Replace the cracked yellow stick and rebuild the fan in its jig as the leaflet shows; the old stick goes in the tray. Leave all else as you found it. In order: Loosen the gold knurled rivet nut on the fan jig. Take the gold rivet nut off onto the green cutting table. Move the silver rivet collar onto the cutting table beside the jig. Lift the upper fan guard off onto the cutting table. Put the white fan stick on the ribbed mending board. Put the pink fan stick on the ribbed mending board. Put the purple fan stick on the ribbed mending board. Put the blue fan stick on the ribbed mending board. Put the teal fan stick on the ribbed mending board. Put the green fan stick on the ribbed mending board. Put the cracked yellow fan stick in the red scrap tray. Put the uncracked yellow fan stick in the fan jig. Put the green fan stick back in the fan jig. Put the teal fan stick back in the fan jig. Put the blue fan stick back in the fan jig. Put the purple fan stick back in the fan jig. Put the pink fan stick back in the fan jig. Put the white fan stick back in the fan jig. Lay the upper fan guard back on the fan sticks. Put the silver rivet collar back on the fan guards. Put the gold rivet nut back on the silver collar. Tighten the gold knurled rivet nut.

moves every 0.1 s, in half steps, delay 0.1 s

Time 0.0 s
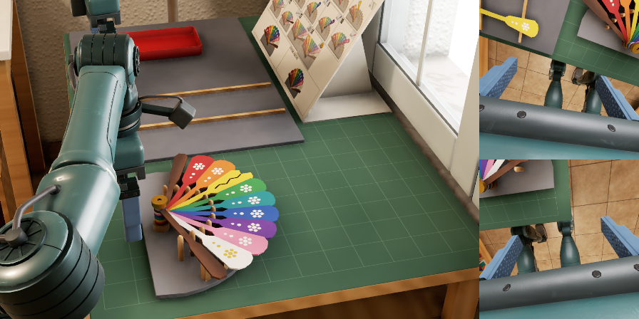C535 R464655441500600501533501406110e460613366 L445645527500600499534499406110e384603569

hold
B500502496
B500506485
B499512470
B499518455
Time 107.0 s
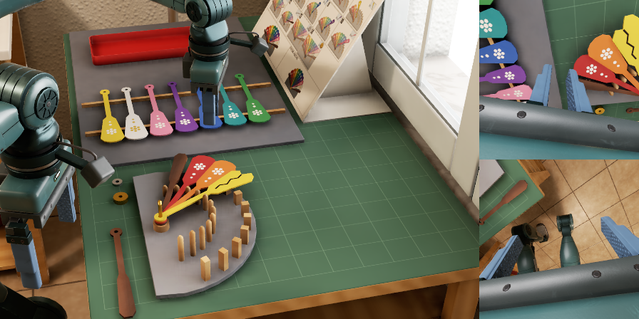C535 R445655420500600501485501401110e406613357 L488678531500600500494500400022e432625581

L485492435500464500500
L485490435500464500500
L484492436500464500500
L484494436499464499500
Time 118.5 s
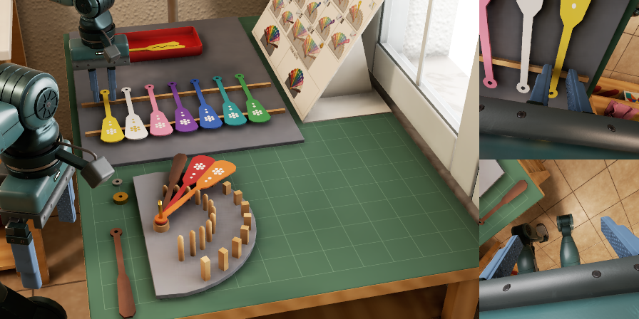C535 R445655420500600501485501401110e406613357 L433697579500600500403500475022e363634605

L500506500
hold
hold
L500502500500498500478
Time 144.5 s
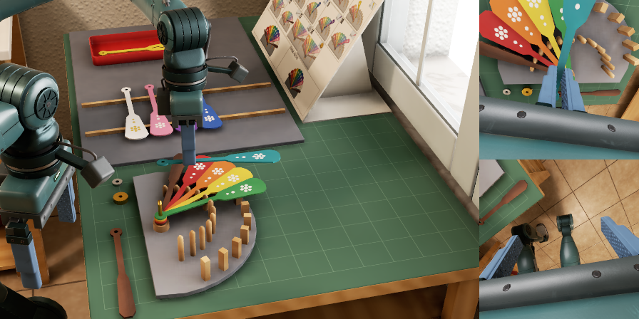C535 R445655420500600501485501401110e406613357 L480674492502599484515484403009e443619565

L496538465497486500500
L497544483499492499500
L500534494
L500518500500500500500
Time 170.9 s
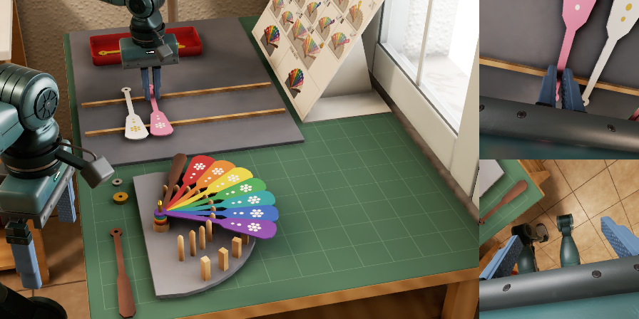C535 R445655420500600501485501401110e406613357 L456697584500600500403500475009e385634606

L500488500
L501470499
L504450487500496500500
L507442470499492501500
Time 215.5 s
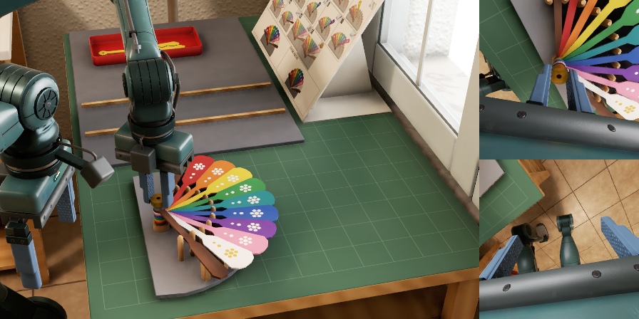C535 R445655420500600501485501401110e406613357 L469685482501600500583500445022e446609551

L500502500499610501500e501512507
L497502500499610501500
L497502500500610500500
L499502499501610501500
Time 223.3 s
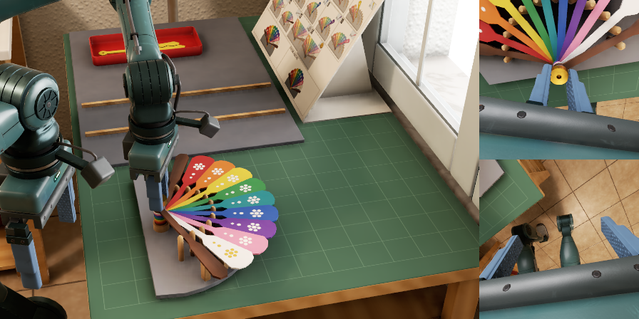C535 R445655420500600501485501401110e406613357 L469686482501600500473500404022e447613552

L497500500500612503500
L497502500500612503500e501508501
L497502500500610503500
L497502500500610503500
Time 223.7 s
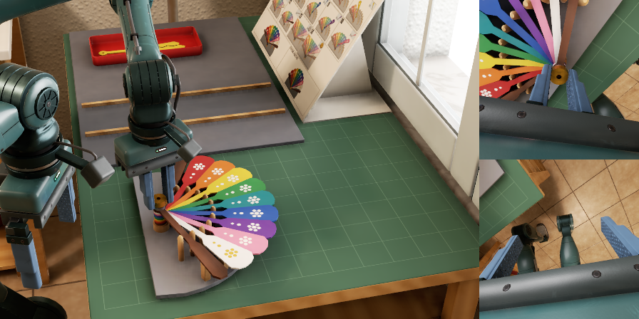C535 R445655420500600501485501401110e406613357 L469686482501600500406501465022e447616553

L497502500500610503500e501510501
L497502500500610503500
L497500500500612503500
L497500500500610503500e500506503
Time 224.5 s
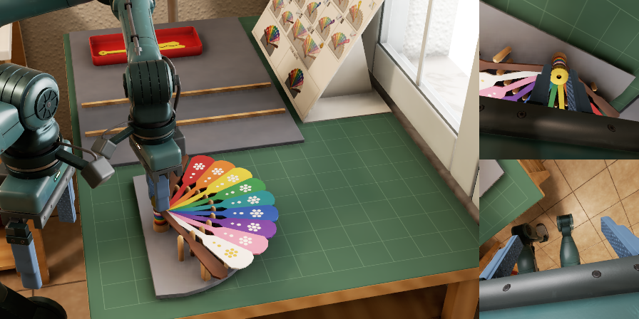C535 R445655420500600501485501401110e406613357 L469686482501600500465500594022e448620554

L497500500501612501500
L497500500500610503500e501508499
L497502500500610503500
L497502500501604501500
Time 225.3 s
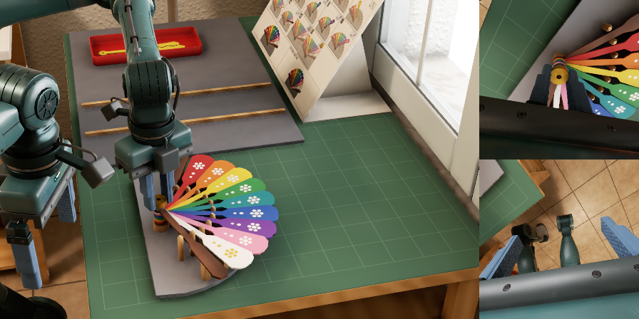C535 R445655420500600501485501401110e406613357 L469686482501600500577499564022e448621554

L499500501500500503510
hold
L500500500
hold
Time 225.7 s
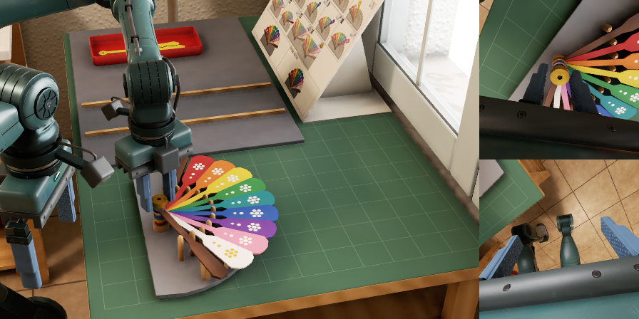C535 R445655420500600501485501401110e406613357 L469686482500600500577500564032e448621554

L500500500500492500500
L500500500500454500500
L500500500500412500500
L500500500500392500500e500492497
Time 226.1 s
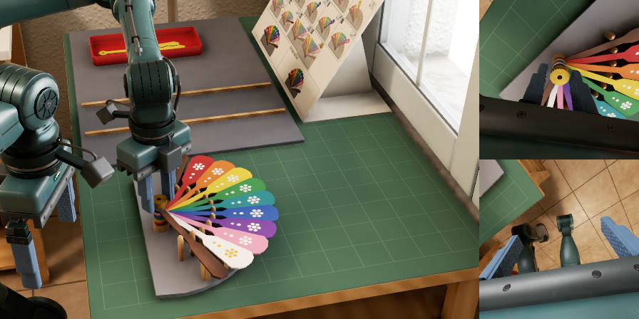C535 R445655420500600501485501401110e406613357 L469686482500600500551500586032e448622554

L500500500501390499500
L500500500500390497500
L500502500499390499500e500494497
L500500500500390500500
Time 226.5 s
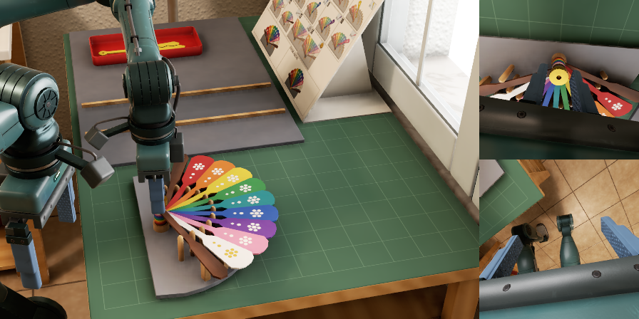C535 R445655420500600501485501401110e406613357 L469686482500600500470500595032e448620554

L500498500500390500500e500488494
L500500500500390500500
L500500500500390500500
L500500500499390499500e499490499
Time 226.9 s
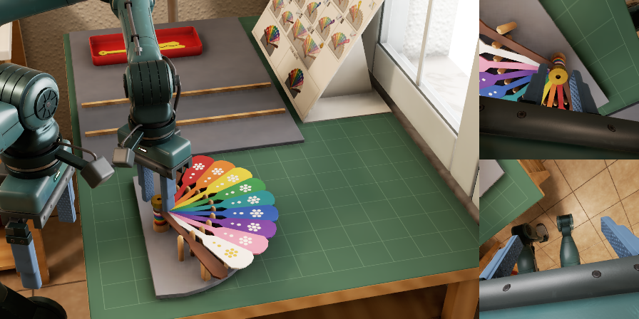C535 R445655420500600501485501401110e406613357 L469686482500600500409500541032e448619553

L500500500499390499500
L500500500500390500500
L500500500500390500500e500490494
L500500500500390500500
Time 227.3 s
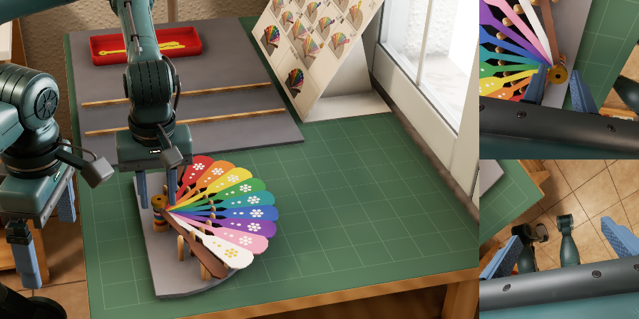C535 R445655420500600501485501401110e406613357 L469686482500600500408500460032e447616553

L500498500500390500500e499490499
L501500501500390500500
L500500500499388499500e497484497
L500500500499390499500
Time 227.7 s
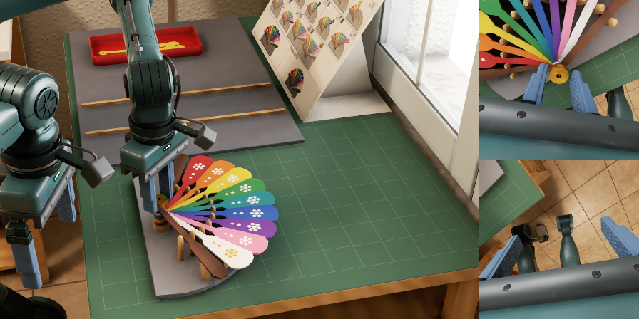C535 R445655420500600501485501401110e406613357 L469686482500600500469500405032e447614552

L500500500500390500500
L500500500500388500500e499488496
L500500500500390500500
L500500500500390500500e497484494
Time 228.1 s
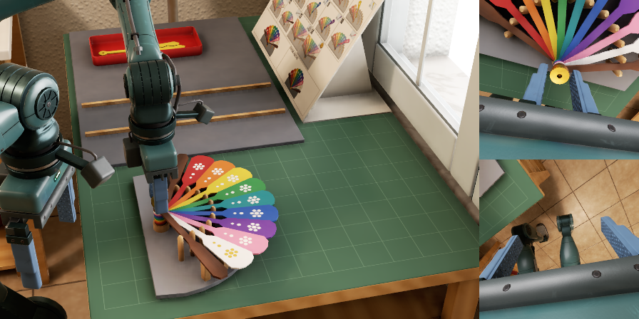C535 R445655420500600501485501401110e406613357 L469686482500600500549500413032e447612551

L500500500499388499500
L500500500500390497500
L499500501500396500500e497484494
L500500500500436500500
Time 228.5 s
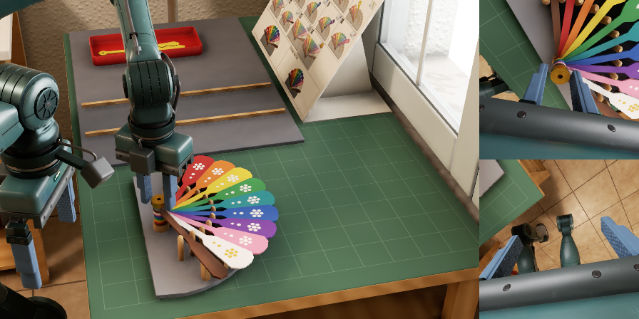C535 R445655420500600501485501401110e406613357 L469686482500600500595500468032e446609551

hold
L500500500500498500500
L500500500500500500468
hold
L500500500
hold
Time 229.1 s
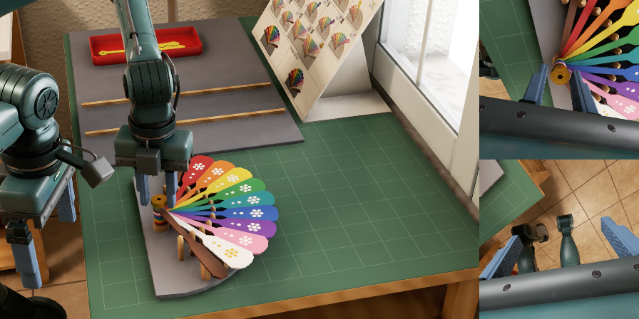C535 R445655420500600501485501401110e406613357 L469686482500600500599500486032e446608550

hold
hold
hold
hold
hold
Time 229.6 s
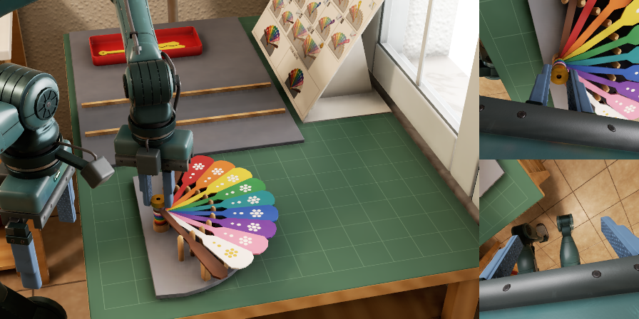C535 R445655420500600501485501401110e406613357 L469686482500600500599500486023e446608550

hold
L500500500500548500500
L500500500500594500500
L500500500500610503500e503514506
L500500500500608503500
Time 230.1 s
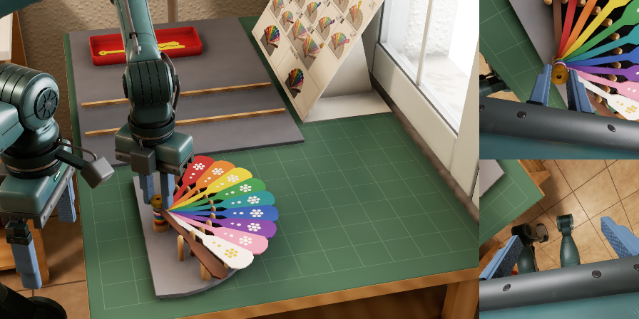C535 R445655420500600501485501401110e406613357 L469686482501600500583500445022e447610551

L499500499499612501500
L499500499499612501500e501512504
L499502499500610500500
L499502499501610501500
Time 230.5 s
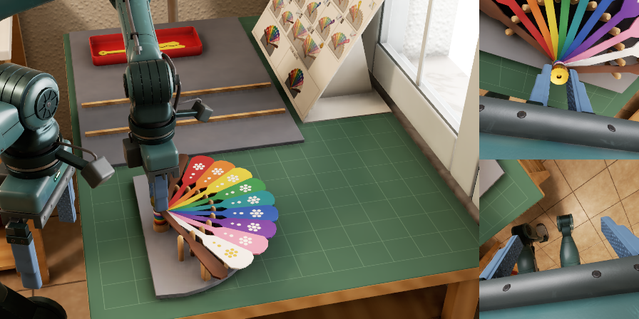C535 R445655420500600501485501401110e406613357 L469686482500600500514500401022e447613552

L497500500500610503500e501512504
L497500500500610503500
L497500500500610503500
L499500499500610503500e501510501
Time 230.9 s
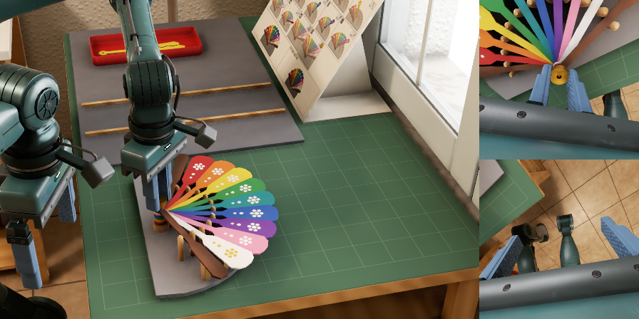C535 R445655420500600501485501401110e406613357 L469686482501600500436501423022e447616553

L499500499500610503500
L497500500500612503500
L497500500499612501500e500506503
L497500500500610503500
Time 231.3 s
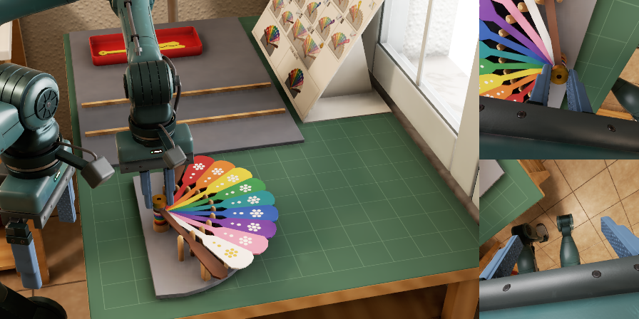C535 R445655420500600501485501401110e406613357 L469686482501600500400501496022e448617553

L497500500501610501500
L497500500501612501500e501508501
L497500500500610503500
L497500500500610503500
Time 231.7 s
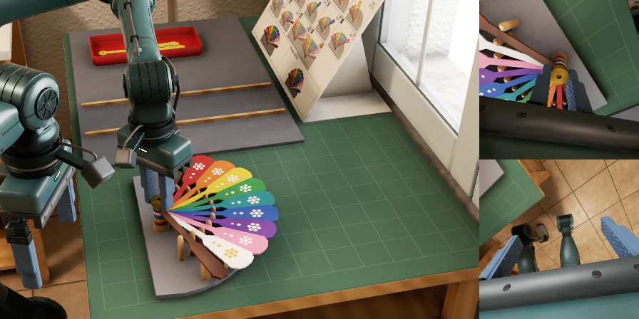C535 R445655420500600501485501401110e406613357 L469686482501600500430501571022e448619554

L497500500501612501500e500504500
L497500500501610501500
L497500500501610501500
L497500500501610501500e500506503
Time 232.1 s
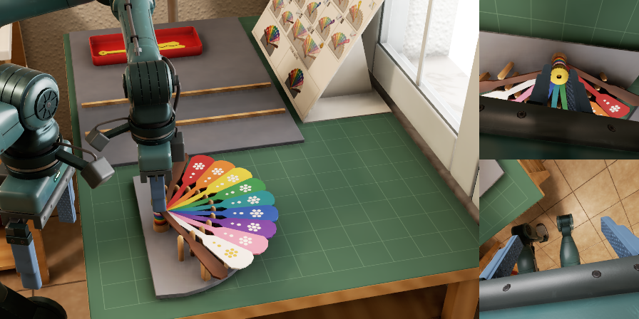C535 R445655420500600501485501401110e406613357 L469686482501600500507500600022e448621554

L497500500501610501500
L497500500503604503500
L499500501500564503500e500500500
L499500501500522503500
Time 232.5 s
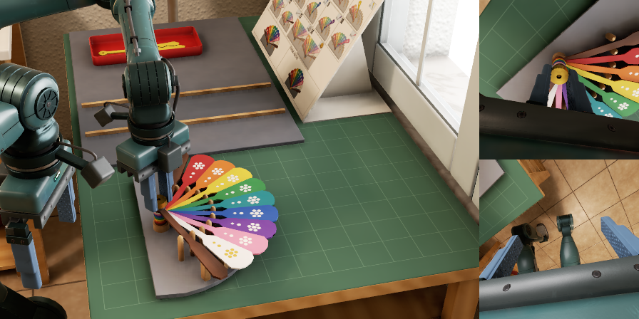C535 R445655420500600501485501401110e406613357 L469686482501600500570499571022e448622554

hold
hold
L497500500500498500510
hold
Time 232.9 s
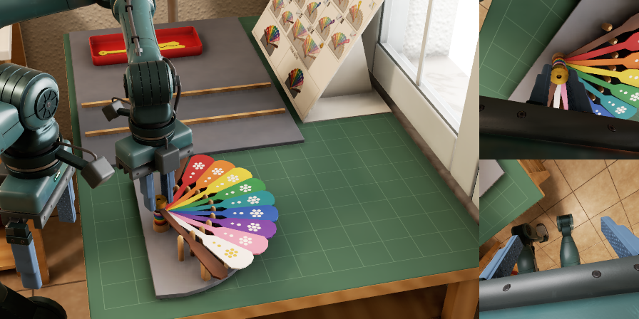C535 R445655420500600501485501401110e406613357 L469686482500600500577500564022e448622554

hold
L503500500501500501500
L501500499501492501500
L500500500500454500500
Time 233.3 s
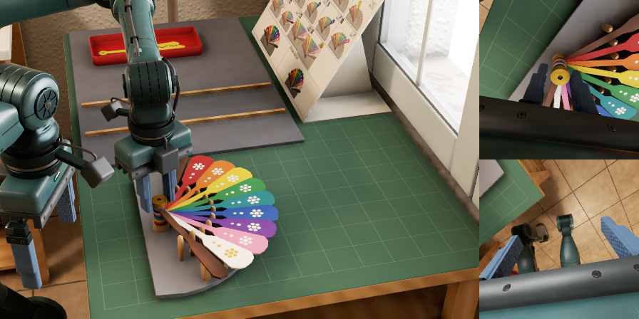C535 R445655420500600501485501401110e406613357 L469686482500600500576500565032e448622554

L500500500499412499500
L500500500499392499500e499492501
L500500500500390500500
L500500500500390500500
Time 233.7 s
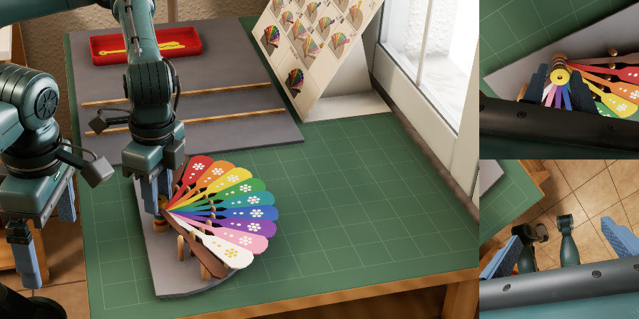C535 R445655420500600501485501401110e406613357 L469686482500600500531500595032e448621554

L500500500500390500500e500492497
L500500500500390500500
L500500500500390500500e499490499
L500500500500388500500
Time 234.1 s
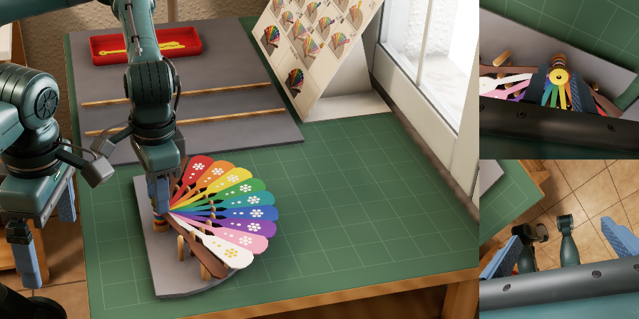C535 R445655420500600501485501401110e406613357 L469686482500600500442500581032e448619553

L500498500501390499500
L500500500500390500500e499488499
L500502500499390499500
L500500500499390499500
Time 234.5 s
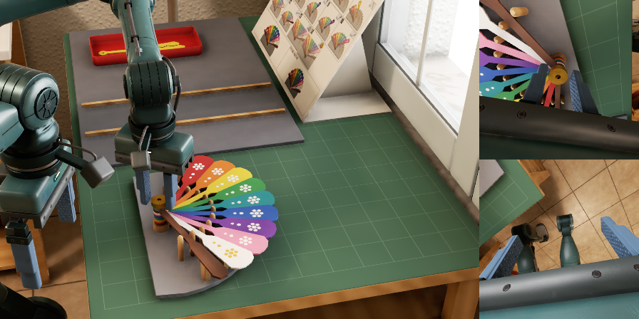C535 R445655420500600501485501401110e406613357 L469686482500600500401500511032e448617553

L499500501500390500500e499490499
L501500501500390500500
L500500500500388500500
L500500500500388500500e499488496
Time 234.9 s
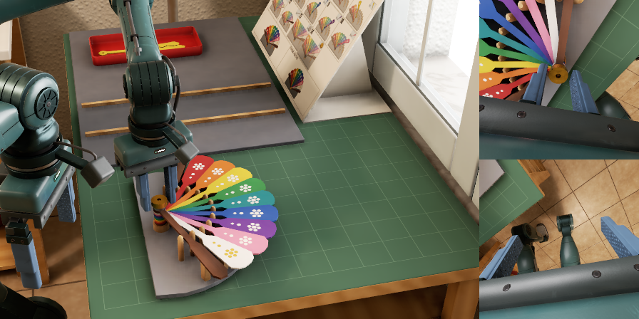C535 R445655420500600501485501401110e406613357 L469686482500600500425500434032e447616553

L500500500500390500500
L500498500499390499500
L500500500499390499500e497486500
L500500500500388500500
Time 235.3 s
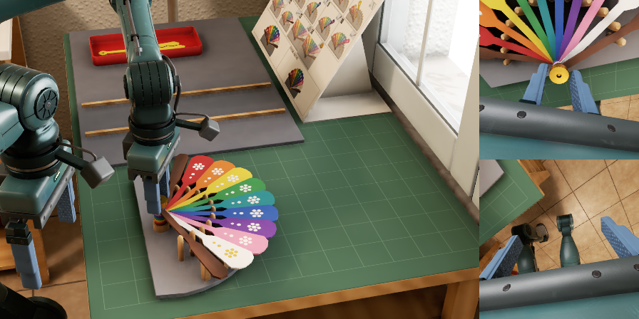C535 R445655420500600501485501401110e406613357 L469686482500600500488500401032e447614552

L500500500500388500500
L500500500500390500500e499486493
L500500500500392500500
L500500500499388499500e497484494
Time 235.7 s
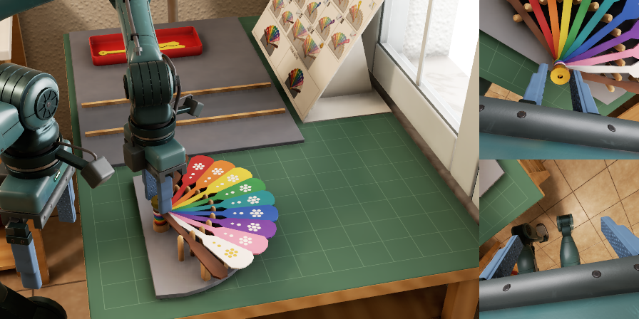C535 R445655420500600501485501401110e406613357 L469686482500600500574500432032e447610551

L500500500499396499500
L500498500500436500500
hold
hold
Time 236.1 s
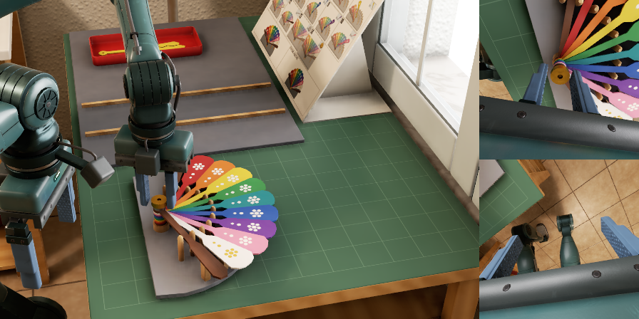C535 R445655420500600501485501401110e406613357 L469686482500600500599500486032e446609550

L500500500500500500495
hold
hold
L500500500500500500495
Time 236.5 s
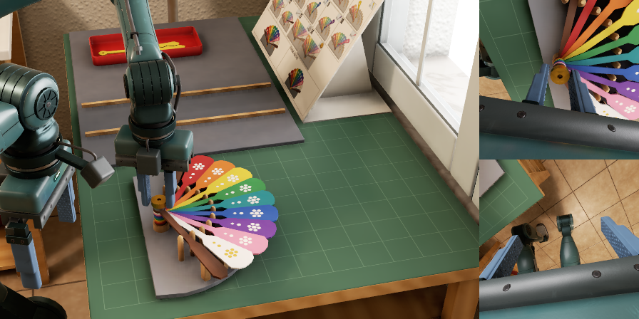C535 R445655420500600501485501401110e406613357 L469686482500600500599500486027e446609550

hold
L500500500500500500495
hold
L499500501500500500495
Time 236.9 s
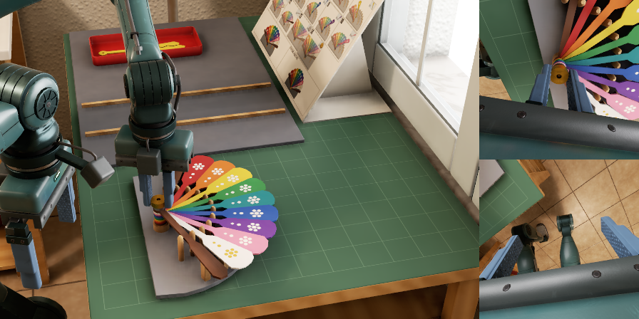C535 R445655420500600501485501401110e406613357 L469686482500600500599500486023e446609550

hold
hold
L500502500500548500500
L500502500501594501500e503510500
L500502500501608501500
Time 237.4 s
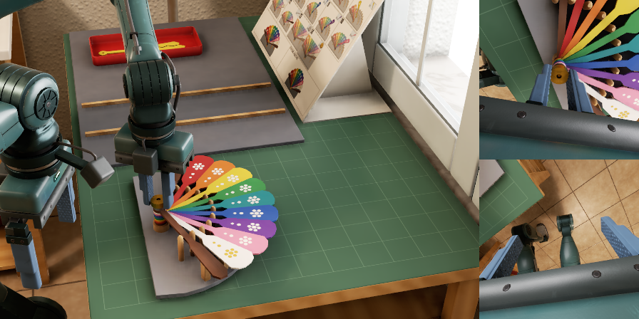C535 R445655420500600501485501401110e406613357 L469686482500600500589500453023e447610551

L500502500500610500500
L500502500499610501500e501514507
L500502500500612503500
L500502500501612501500
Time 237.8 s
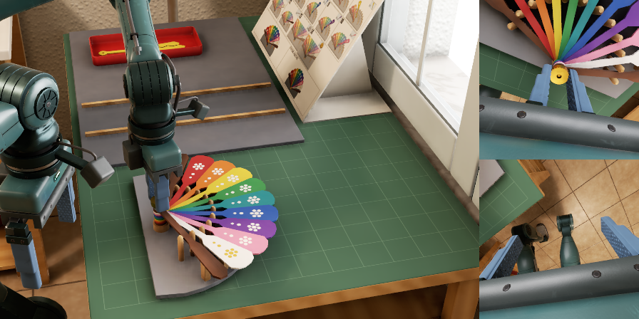C535 R445655420500600501485501401110e406613357 L469686482500600500524500403023e447613552

L499502499500610500500e501510504
L499502499499610501500
L499502499500610503500
L499500499500612503500e500506503
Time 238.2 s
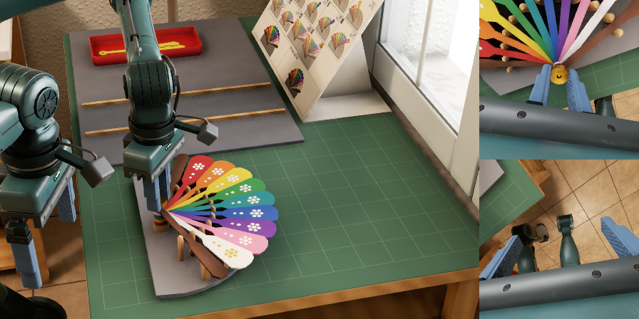C535 R445655420500600501485501401110e406613357 L469686482500600500444500417023e448616552

L499500499499610501500
L497500500500610500500
L497500500500610500500
L499500499500612503500e501508501
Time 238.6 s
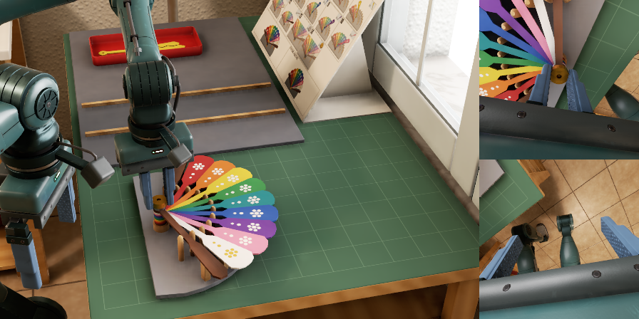C535 R445655420500600501485501401110e406613357 L469686482501600500403501475023e448617553

L499500499501612504500
L497500500501612501500
L497500500500610500500e500508503
L497500500500610503500
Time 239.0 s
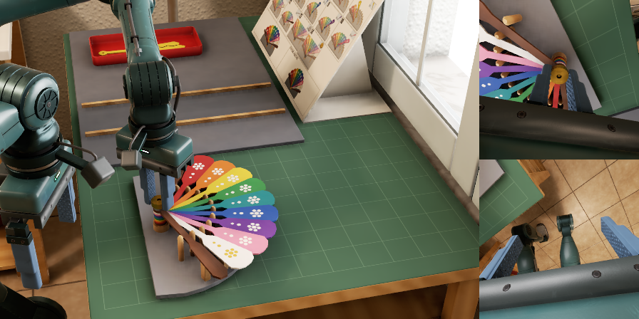C535 R445655420500600501485501401110e406613357 L469686482501600500417501556023e448619553

L497500500501610504500e501506499
L497500500501610501500
L499502499500614500500
L500502500500612500495e500504500
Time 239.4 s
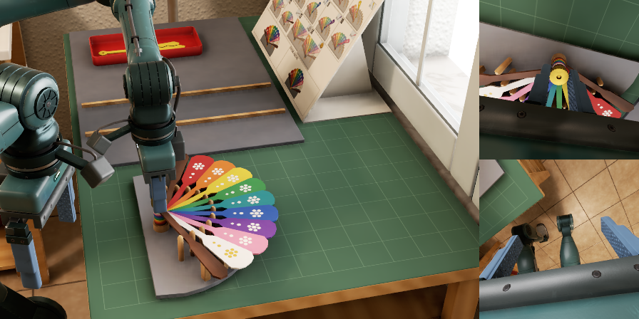C535 R445655420500600501485501401110e406613357 L469686482500600500485500599025e448620554

L500500500501612501500
L500500500501614501500
L501500499500604500500e501506499
L501500499500566500500
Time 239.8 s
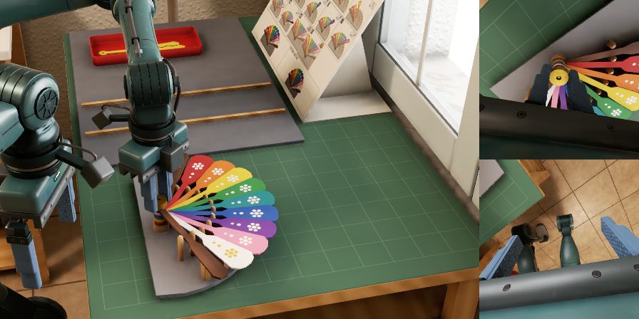C535 R445655420500600501485501401110e406613357 L469686483500600500569500572025e448622554

hold
L499500499499504501505
hold
L499500499500500500505
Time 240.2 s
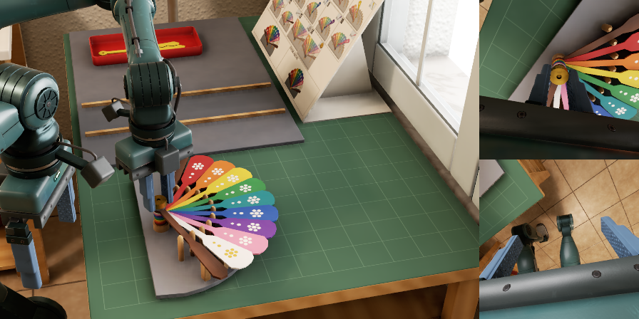C535 R445655420500600501485501401110e406613357 L469686482500600500577500564023e448622554

hold
hold
L500500500499500501513
hold
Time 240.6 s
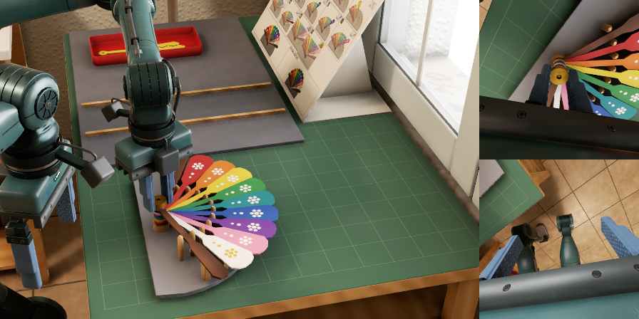C535 R445655420500600501485501401110e406613357 L469686482500600500577500564029e448622554

hold
hold
L500498500500498500534
L500486500
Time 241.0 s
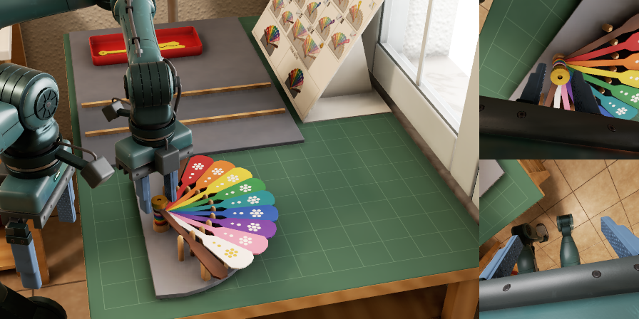C535 R445655420500600501485501401110e406613357 L469686482500600500577500564045e448622554

L500466500
L500438500
L503414500e493456499
L503406500e490450499
